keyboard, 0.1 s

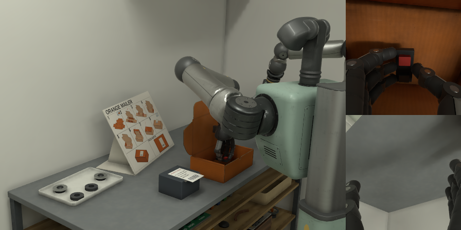R 435 502 1938, -12 94 32, -93 1 -37, 126, tips 0 -76 145, 23 73 147, 0 74 147, -23 74 147. L 229 667 1743, -1 100 -1, -59 -1 -80, 20, tips 0 21 144, 23 -19 146, 0 -17 146, -23 -16 147. Base. Camera 721, 1 27 96, 100 -2 0

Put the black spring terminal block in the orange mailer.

L> f8 x15 thumb 0 3 2 index 0 -1 0 middle 0 -1 0 ring 0 -1 0
